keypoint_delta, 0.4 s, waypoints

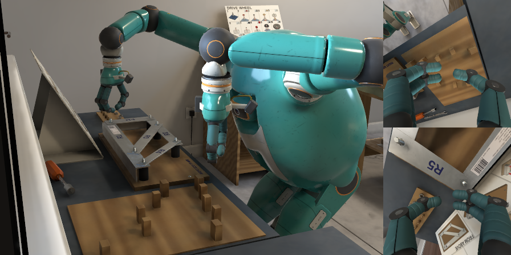R -249 425 1519, -1 100 0, -55 -1 -84, 19, tips 0 -18 130, 12 17 131, -12 17 131. L 51 367 947, 0 100 1, -15 1 -99, 19, tips 0 19 129, 12 -18 131, -12 -17 130. Base. Camera 504, 0 30 95, 100 -1 0

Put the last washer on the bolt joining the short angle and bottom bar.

R504506551474499503527500500t500500500i500500500m500500500 L500500500501500505500500496t500500500i500500500m500499500 B500500500
